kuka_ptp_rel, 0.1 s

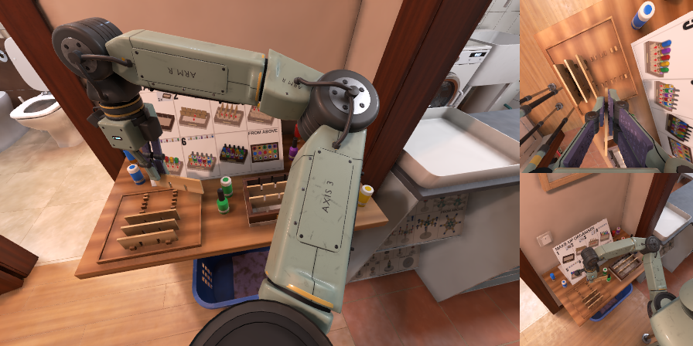R joints 26 115 -71 107 -61 99 9, 574 242 153, 0 0 -100, 98 -19 0, 4. Torso joints 543. Base. Camera 238 1 477, 72 1 -70, 1 -100 0

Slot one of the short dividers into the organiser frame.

PTP_REL {A1 3.57, A2 -0.27, A3 0.74, A4 1.02, A5 0.32, A6 0.10, A7 1.48}
GRIP(0.0)
